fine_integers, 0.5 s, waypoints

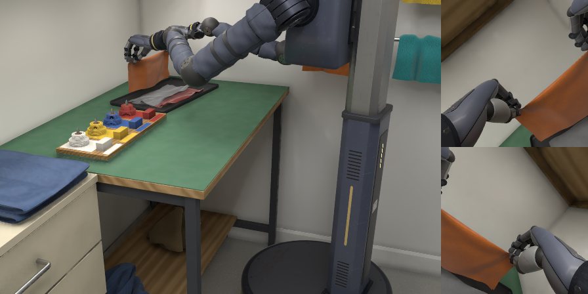R 773 -177 171, 57 3 -82, 81 9 57, 0, tips 15 43 121, 21 56 125, 4 57 124, -12 54 121, -28 56 109. L 760 36 172, 57 3 -82, -82 6 -57, 0, tips 14 -39 126, 21 -51 126, 3 -50 126, -13 -47 121, -28 -49 109. Base. Camera -512 1481 596, 49 -79 -38, -85 -53 0
77322,-17711,17100,17732,19670,5906,0,1498,4344,12147,2136,5582,12456,410,5651,12405,-1232,5369,12140,-2775,5562,10909,76040,3634,17176,-18076,18991,-5363,0,1382,-3894,12553,2093,-5097,12577,337,-4984,12574,-1267,-4729,12144,-2794,-4874,10923,0,0,0

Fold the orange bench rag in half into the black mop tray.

80345,-17781,15875,17518,19451,6190,0,1605,4878,11988,2078,4998,12249,409,5633,12400,-1233,5364,12142,-2768,5560,10911,79089,3657,16002,-17820,18752,-5635,0,1639,-5902,11851,1986,-4047,12225,391,-4535,12369,-1267,-4724,12145,-2786,-4871,10923,1,0,3
